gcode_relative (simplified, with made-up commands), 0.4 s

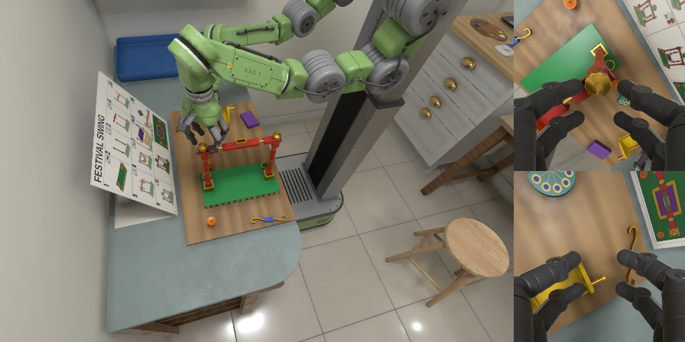R 535 -74 119, 33 9 -94, 89 -37 28, 34, tips 18 -25 146, 18 25 147, -18 25 146, -18 -25 146. L 551 213 264, 0 0 -100, 79 -62 0, 33, tips 19 24 146, 18 -24 146, -18 -23 146, -18 23 146. Base. Camera 579 673 813, -21 -51 -84, -96 27 8

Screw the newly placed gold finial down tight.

T2 G91 G1 X11.9 Y-2.7 Z-0.7 A0.0 B0.1 C40.6 S32.3
